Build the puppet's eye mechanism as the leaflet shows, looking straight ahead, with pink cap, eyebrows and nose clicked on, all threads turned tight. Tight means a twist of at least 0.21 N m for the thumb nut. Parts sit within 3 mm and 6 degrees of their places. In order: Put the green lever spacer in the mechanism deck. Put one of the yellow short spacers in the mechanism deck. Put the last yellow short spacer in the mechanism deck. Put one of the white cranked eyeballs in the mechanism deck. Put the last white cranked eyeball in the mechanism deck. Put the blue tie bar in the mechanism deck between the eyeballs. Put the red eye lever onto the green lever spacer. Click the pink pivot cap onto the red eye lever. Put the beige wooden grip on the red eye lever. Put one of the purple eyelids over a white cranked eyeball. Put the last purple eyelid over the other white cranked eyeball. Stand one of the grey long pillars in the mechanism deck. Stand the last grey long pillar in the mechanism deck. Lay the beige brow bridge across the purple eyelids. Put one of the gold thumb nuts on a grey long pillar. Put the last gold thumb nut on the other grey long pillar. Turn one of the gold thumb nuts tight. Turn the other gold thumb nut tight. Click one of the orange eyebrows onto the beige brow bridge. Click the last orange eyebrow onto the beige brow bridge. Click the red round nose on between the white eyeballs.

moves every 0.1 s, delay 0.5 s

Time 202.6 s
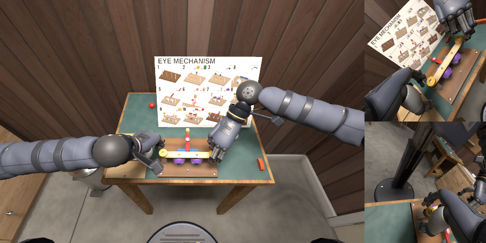C553 R531628317500600500434500425043t515519624i524574625m507580626r490540566l479539559e608573293 L473627316500600500457500410044t515481624i524418626m506426625r490460566l478461559e381582286 E500552

R506500477i500499500 L488499519i500496500m500501500
R520500486 L477500509
R517500478t506503501m500501500 L477500516t495499500
R520500485t509507501i500501500 L476500508t492495500
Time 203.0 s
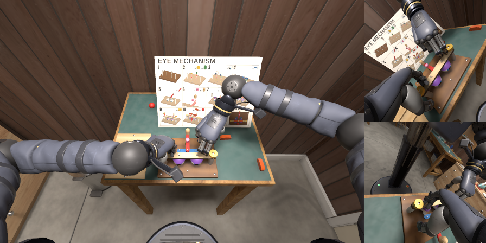C553 R521628322500600499434500425040t515519624i524576625m506572624r490540566l478539559e599574299 L485628312500600499456499410040t515481624i524429625m506423625r490460566l478461559e392587293 E500552

R532501512t508513500 L471499480t494489499
R524500528t502507499 L483500467t499495500e481496481
R494500520t499501499 L511500481t501499500e509506506
R475500518t498498500 L530500489e528516521
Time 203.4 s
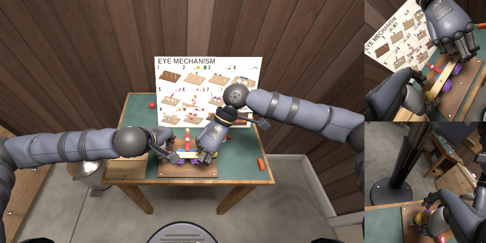C553 R523628313500600501434501425048t508511624i523574625m506574625r490540566l478539559e603574297 L481628321500600499456499410046t520487625i524426625m506426625r490460566l478461559e390585293 E500552

R476500530m499496499 L534501478t501501500i502505500e532520520
R479500516m499495499 L528501488i501509500
R474500482i499491500m500499500e489502507 L523501520i500503500m501509498
R482500465i500494500e502501498 L509500535m500507499
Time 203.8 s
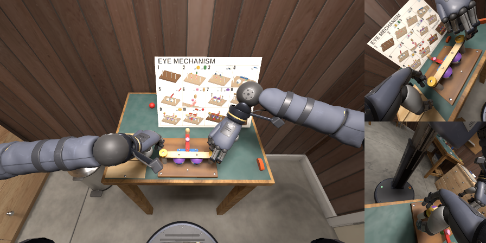C553 R530628317500600499435500424040t517521624i523574625m507578626r490540566l479539559e607574294 L474628316499600501457500410041t514480624i522421625m506426625r490460566l478461559e383583288 E500552

R506500478i500499500 L488499519i500499500m500501500
R520500486 L477500509
R517500477t505503500 L477500516
R520500485t508507500 L476500508t493495499
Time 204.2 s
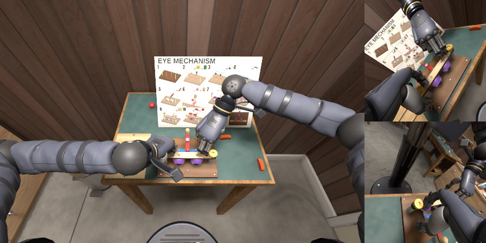C553 R521628322500600499434499425041t515519624i524576625m506574625r490540566l478539559e599574299 L485628312500600499456499410040t515480624i524427625m506424626r490460566l478461559e392588293 E500552

R532500512t507513500 L471499480t494490499
R524500528t502506500 L483500467t499495500
R494500520t499500500 L511500481t501499500e509507506
R475500519 L530501488e528514522
